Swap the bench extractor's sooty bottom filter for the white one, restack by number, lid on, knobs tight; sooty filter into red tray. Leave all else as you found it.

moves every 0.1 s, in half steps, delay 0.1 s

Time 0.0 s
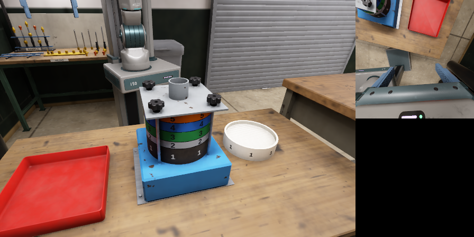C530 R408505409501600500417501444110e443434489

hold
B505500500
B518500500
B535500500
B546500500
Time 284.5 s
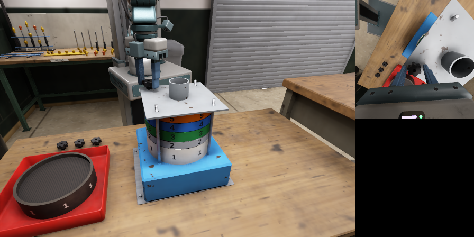C530 R479548384500600500585500447045e463438454

R500500500500500500500
hold
hold
R500500500500500500460
R498500500500500500460
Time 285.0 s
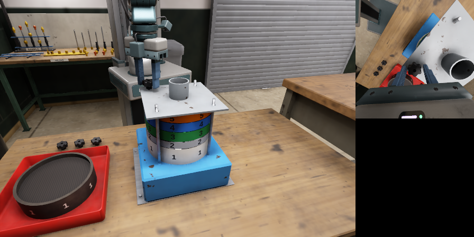C530 R479548384500600500585500448039e463438454

R500500500500500500467
hold
R500500500500526500500
R500500500500572500500
R500500500500606500500
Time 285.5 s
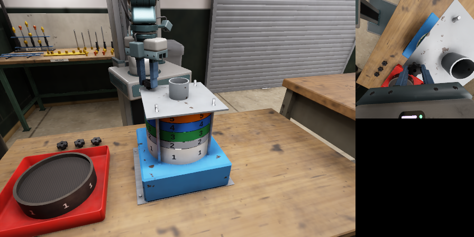C530 R478548384500600500582500442033e463438454

R500500500500616500500
R502500500498618500500
R501500498498618500500
R501500498500618500500
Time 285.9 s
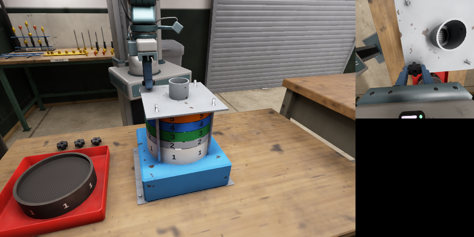C530 R478548385500600500513500401033e466438455

R501500498498618500500
R501500496498618500500
R501500496498618500500
R500500494498618500500
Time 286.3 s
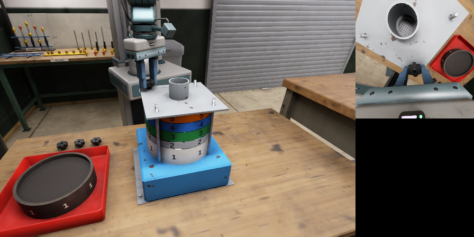C530 R478548385500600500433501426033e468438455

R500500494498618500500
R499500494498618500500
R499500494498618500500
R498500492498618500500
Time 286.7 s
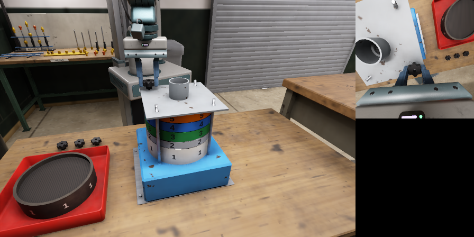C530 R479548385501600501400501504033e471438456

R496500493498620500500
R496500493499620502500
R495498495499618502500
R495498495499618502500
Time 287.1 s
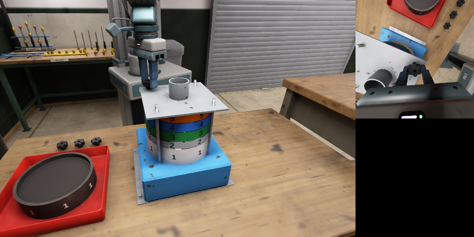C530 R479548385501600500439500579033e475439456

R495498495499618502500
R493498496499618502500
R493498498499618502500
R493498498499618502500
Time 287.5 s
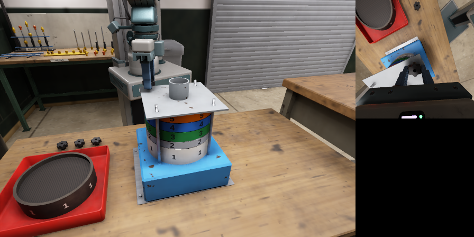C530 R479548385501600500521500598033e480440457

R494498500499618502500e540512504
R494498500499592502500
R494498500500546502500
R494498501500514502512
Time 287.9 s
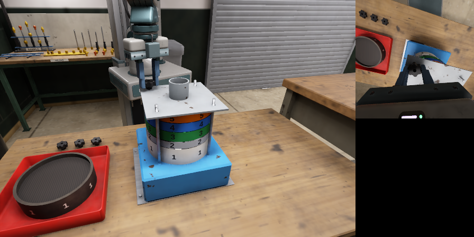C530 R479548384501600500582499558033e487442458

hold
hold
hold
R500500500500472500500
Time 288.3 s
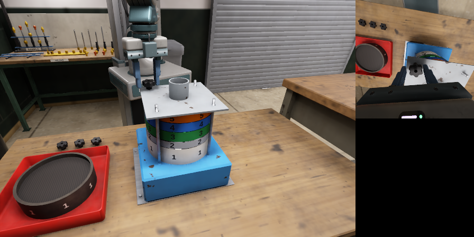C530 R478548384500600500588500547045e487442458

R500500500500426500500
R500500500500394500500
R502500500500384500500
R500500500502384500500
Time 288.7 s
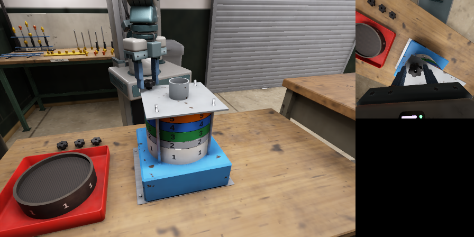C530 R478548384500600500558500582045e483441457

R498500499502382500500
R500500498500382500500
R500500500500382500500
R500500502500382500500
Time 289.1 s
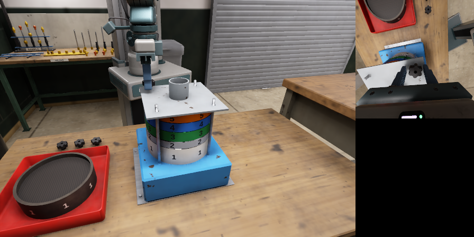C530 R478548384500600500475500597045e477439456

R500500500500382500500
R500500500500384502500
R500500500500384502500
R500500500502382500500
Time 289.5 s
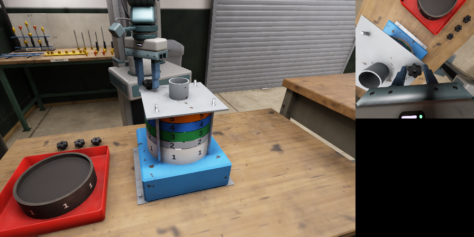C530 R478548384500600500410500543045e473439456

R500500500502382500500
R500500500500382500500
R500500500500382500500
R500500500500382500500
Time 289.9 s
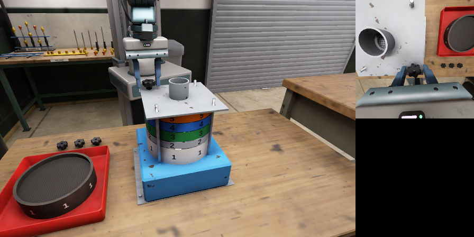C530 R479548384500600500409500458045e469438455

R500500500500382502500
R500500500500382502500
R500500500500384500500
R500500500502384500500
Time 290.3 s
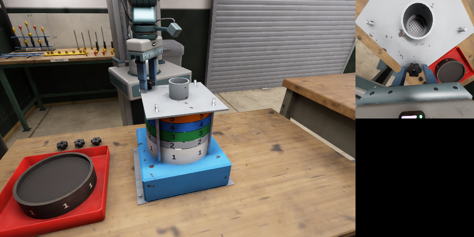C530 R479548384500600500474500404045e466438455

R500500500502382500500
R500500500500382500500
R500500500500382500500
R500500500500408500500
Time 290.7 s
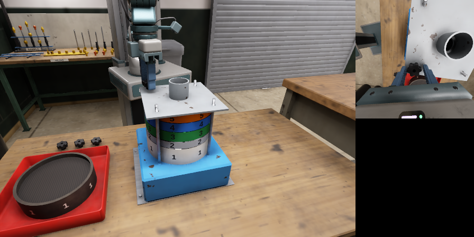C530 R478548384500600500557500418045e463438454

R500500500500454500500
hold
hold
hold
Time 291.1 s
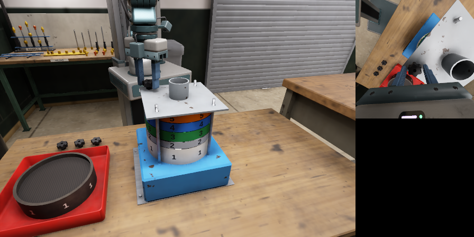C530 R478548384500600500586500448045e462438454

R500500500500500500460
R500500500500500500460
R500500500500500500464
hold
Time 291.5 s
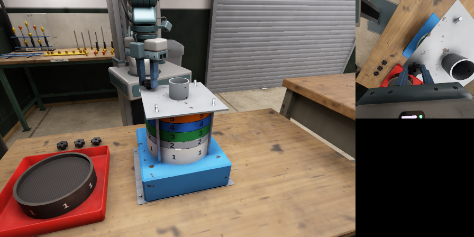C530 R479548384500600500585500448033e462438454

R500500500500526500500
R500500500500574500500
R500500500500606500500e520500505
R500500500500616500500
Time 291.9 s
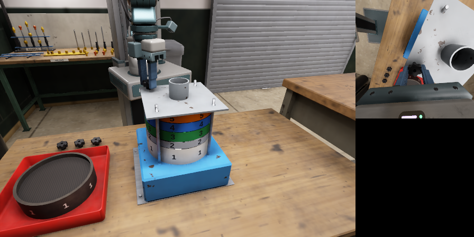C530 R478548384500600500562500422033e463438454

R500500500498618500500
R501500498498618500500
R501500498498618500500
R501500498498618500500
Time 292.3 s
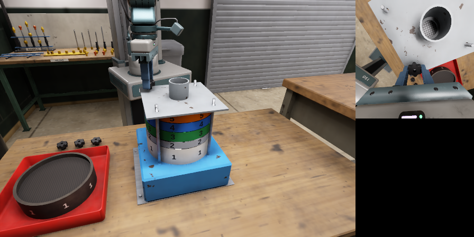C530 R478548385500600500481501402033e466438455

R501500496498618500500
R501500496498618500500
R500500494498618500500
R499500494498618500500
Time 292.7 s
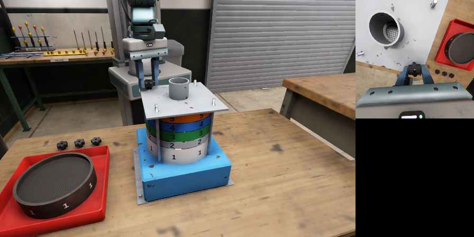C530 R479548385501600501412501452033e469438455

R499500494499618502500
R499500494499618502500
R499500494499618502500
R497500495499618502500
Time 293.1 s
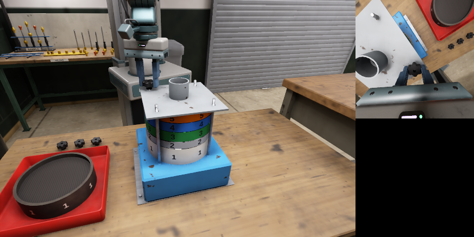C530 R479548385501600500407501536033e472439456

R497500495499618502500
R495500495499618502500
R495500495499618502500
R495500495499618502500
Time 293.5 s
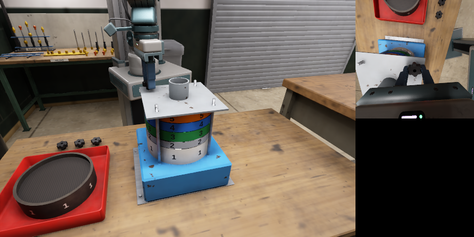C530 R479548385501600500468500595033e476439456

R493498498499618502500
R493498498500618502500
R493498498500618502500e538510503
R494498500500618502500
